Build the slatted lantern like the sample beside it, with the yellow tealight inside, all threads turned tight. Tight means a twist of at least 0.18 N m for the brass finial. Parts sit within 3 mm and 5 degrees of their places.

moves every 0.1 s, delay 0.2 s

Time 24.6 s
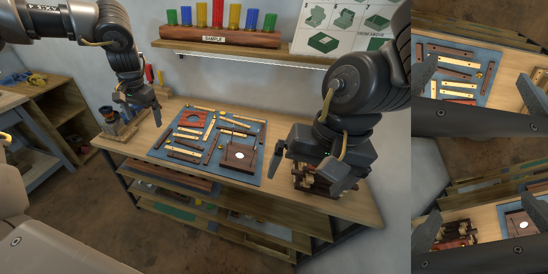C543 R551574298500600500406500534110e586468254 L448588368500600500406500534110e401506329 E520543

hold
R500498500 L500498500
R500493500e500493500 L500493500e500493500
R500486500e500485501 L500485500e500485500
R500479499e500479500 L500479499e500479500
R500474499e500477497 L500474499e500477499
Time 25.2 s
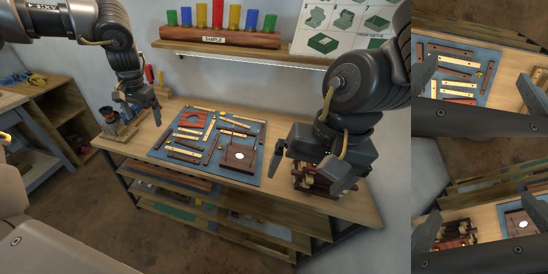C543 R551574298500600500406500534110e586469254 L447587368500600500406500534110e401506329 E520543

R500474499e501477497 L500474499e501477499
R500477500e500478499 L501477500e501478500
R500479500e500479500 L500479500e500479500
R500480501e500479500 L500480500e500479500
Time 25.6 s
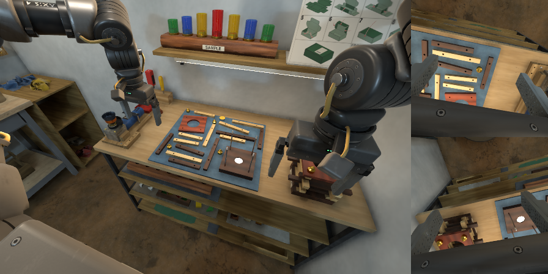C543 R551572298500600500406500534110e586469253 L447586368500600500406500534110e401506329 E520543

R500480500e500479500 L500479500e500479500
R500478500e500479500 L500478500e500479500
R501479499e500479500 L500479500e500480500
R501479499e500479500 L500479499e500479500
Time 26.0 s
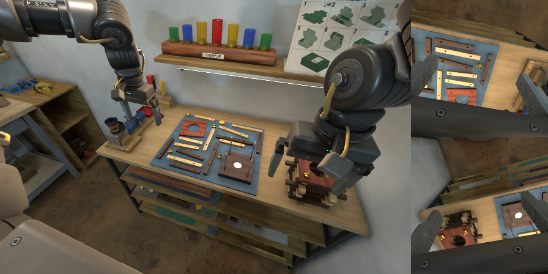C543 R551573298500600500406500534110e586469253 L448586368500600500406500534110e401506329 E520543

R500479500e500479500 L500479500e500479500
R500480500e500480501 L500480500e500479500
R500485500e500481504 L500485500e500482502
R500492500e500487505 L500491500e500488502
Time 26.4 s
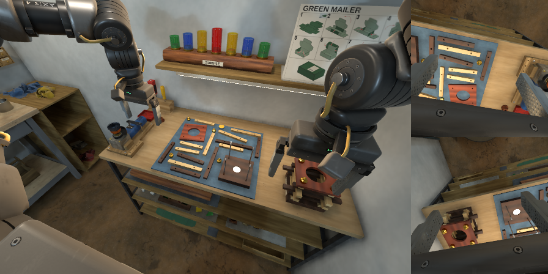C543 R551572298500600500406500534110e586469253 L447586368500600500406500534110e401506329 E520543

hold
R500500500
hold
hold
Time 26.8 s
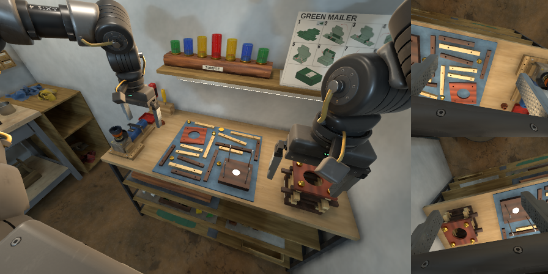C543 R551575298500600500406500534110e586469255 L447588368500600500406500534110e401506330 E520543

hold
hold
L500501499500501500500
L500504499500505500500
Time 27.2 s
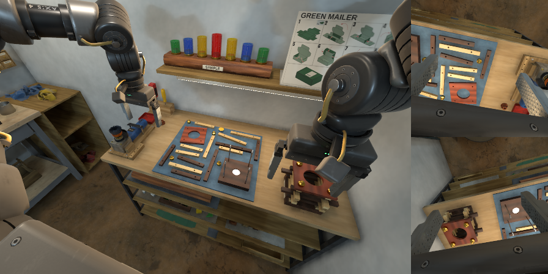C543 R551574298500600500406500534110e586469255 L447588368500600500406500534110e401506330 E520543

L499508499500509500500
L497511498500513500500
L496515497500518501500e496511504
L495518496499522501500e495513505
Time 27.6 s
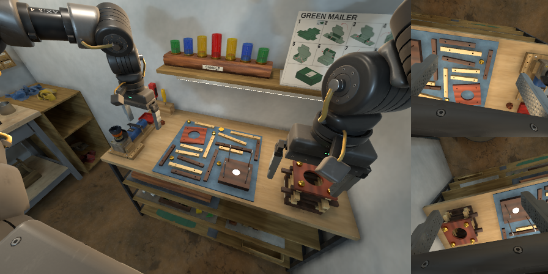C543 R551574298500600500406500534110e586469254 L447590368500600500409500542110e401506330 E520543

L495521495499526500500e494514504
L495524494499529500500e492516504
L494526492500532500500e491519504
L493527492500535500500e491519503
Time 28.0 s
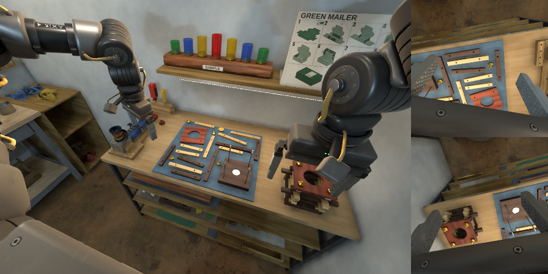C543 R551574298500600500406500534110e586468254 L445598366499600499429500570110e399511331 E520543

L493528490499537500500e491520503
L493529488499539500500e490521502
L493529487500539500500e489520501
L492529487500540499500e487521499
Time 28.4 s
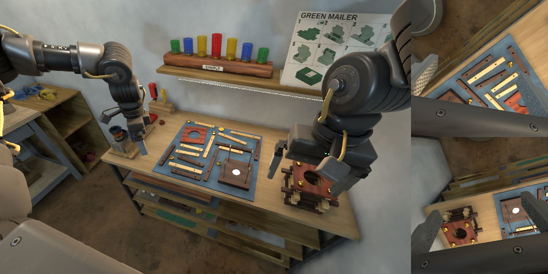C543 R551574298500600500406500534110e586469254 L442610362498600499473501596110e395520333 E520543

L492527486499540499500e489520499
L492526485499539499500e489520498
L493525484500538499500e488519497
L493523484500537499500e490519497
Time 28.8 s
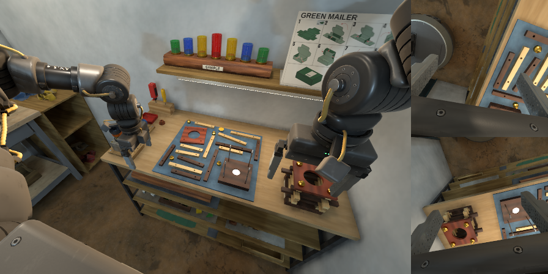C543 R551574298500600500406500534110e586468254 L439622357499600499530502595110e390528333 E520543

L494520485500535500500e490517497
L494518486500532499500
L495517487500529499500
L495514488501526499500
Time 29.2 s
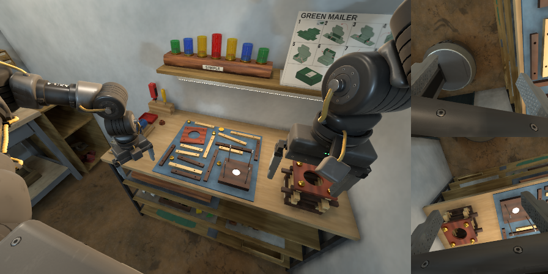C543 R551574298500600500406500534110e586469255 L437631351499600499570501571110e386536332 E520543

L495512489501522500500
L496509491500518500500
L498507493500514500500
L499504495500509500500
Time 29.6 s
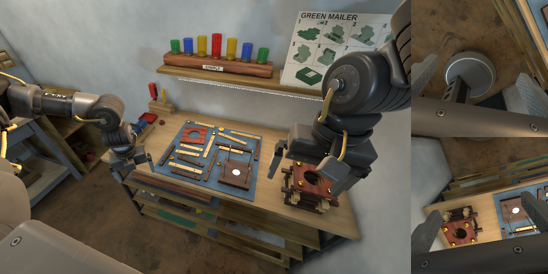C543 R551574298500600500406500534110e586468254 L434637345500600500593500537110e383540330 E520543

L499502497500505500500e497507498
Le496504498
hold
hold
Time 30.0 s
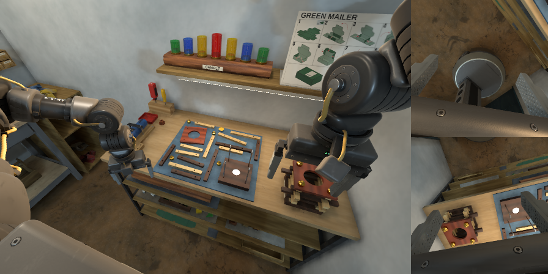C543 R551574298500600500406500534110e586468254 L433639344500600500597500525110e382542329 E520543

hold
hold
B500500504
B500500514
B500500528
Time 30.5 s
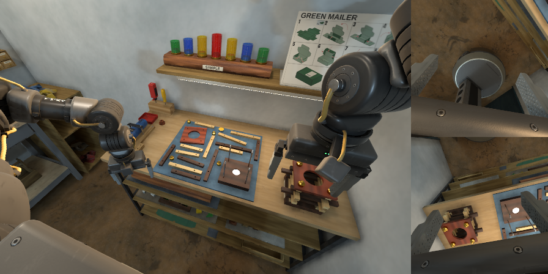C543 R551574298500600500406500534110e586469254 L433639344500600500597500525110e381543329 E520543

L498500499 B500500541
B500500553
R497499500 B500500561
B500500568
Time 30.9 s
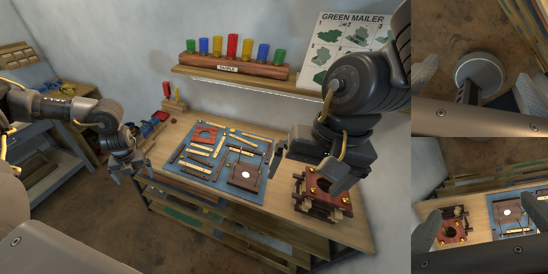C543 R550574298500600500406500534110e586469253 L433639344499600500597501525110e383543332 E520543

R499500500 L499500499 B500500572
B500500573
B500500572
B500500568
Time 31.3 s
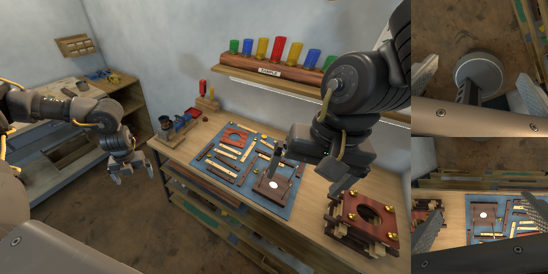C543 R550574298500600500406500534110e587469252 L433639343500600500597500525110e384543332 E520543

B500500561
B500500552
R502500499 B500500541
L502499500 B500500529
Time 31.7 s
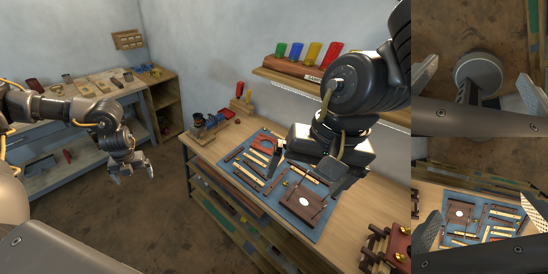C543 R550574298500600500406500534110e587469253 L433639343500600500597500525110e384543331 E520543

B500500515
R503500499 L503500501 B503500504
B512500499
L502500501 B524500499
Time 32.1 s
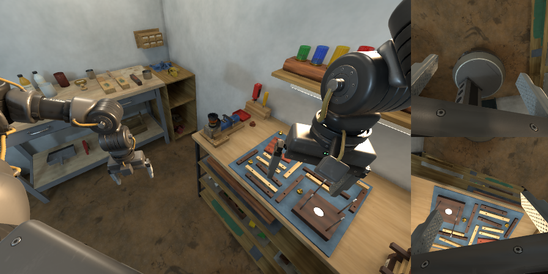C543 R551574298500600500406500534110e586469255 L433639344500600500597500525110e382543329 E520543

B536500500
B546500500
R501502507 B555500500
B561500499
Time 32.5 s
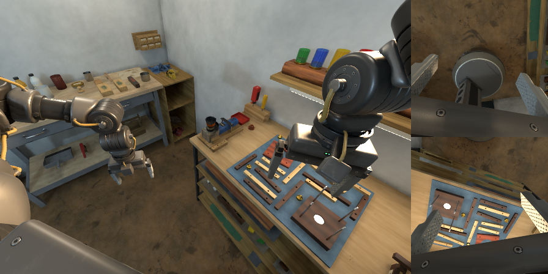C543 R551574299500600500406500534110e585469254 L434639344500600500597500525110e381543329 E520543

B563500499
B562500500
B560500500
B555500500
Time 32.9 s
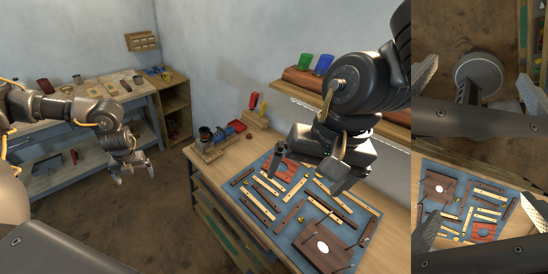C543 R551574298500600500406500534110e585469251 L433639343500600500597500525110e380543326 E520543

B546500500
B537500500
B526500500
B513500500
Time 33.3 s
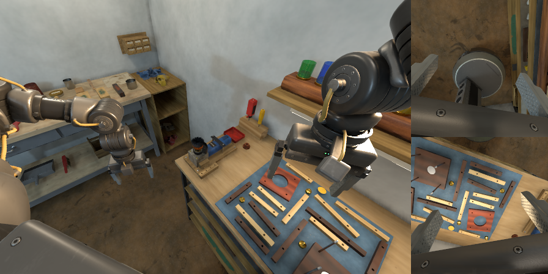C543 R551574298500600499406500534110e585468251 L433639343500600500597501525110e380543326 E520543

B503500497
B499500491
B499500483
B500500475
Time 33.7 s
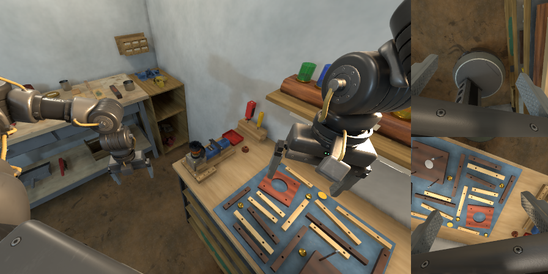C543 R551574298500600500406500534110e586469254 L433639343500600500597500525110e381543329 E520543

R503501503 L503501503 B500500466
B500500459
B500500452
B500500445
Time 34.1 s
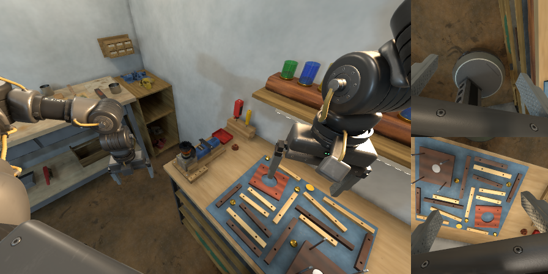C543 R551574298500600500406500534110e586469256 L434639344500600500597500525110e380543327 E520543

L500498498 B500500439
R501500498 L501499500 B500500434
B500500429
B500500426
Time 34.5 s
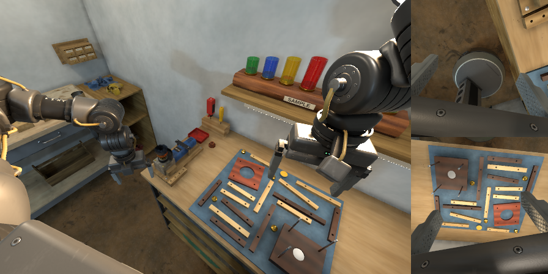C543 R551574298500600500406500534110e586469255 L434639344500600500597500525110e382543330 E520543

B500500422
B500500420
B500500420
B500500419
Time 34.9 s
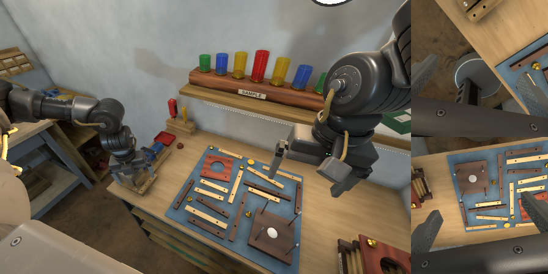C543 R551574298500600500406500534110e585468256 L434639344500600500597500525110e379543326 E520543

B500500419
L500500500 B500500419
B500500422
B500500427
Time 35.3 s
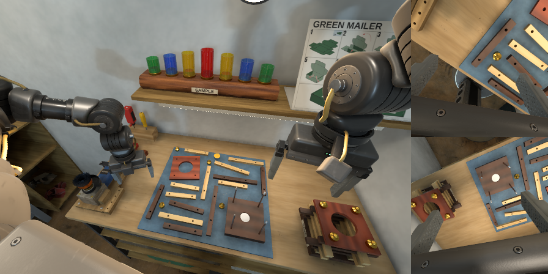C543 R551574298500600500406500534110e585469257 L434639344500600500597500525110e378543326 E520543

B500500430
B500500433
B500500439
B500500445
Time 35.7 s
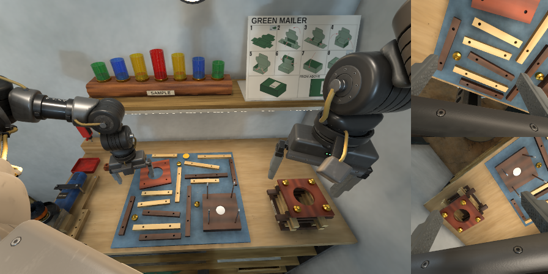C543 R551574298500600500406500534110e585469256 L434639344500600500597500525110e379543327 E520543

B500500453
L499500499 B500500460
B500500467
B500500475
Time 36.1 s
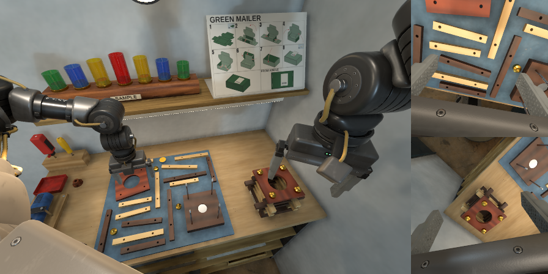C543 R551574298500600500406500534110e585469256 L434639344500600500597500525110e380543328 E520543

R499500500 B500500483
R498500501 L498500500 B500500492
hold
hold
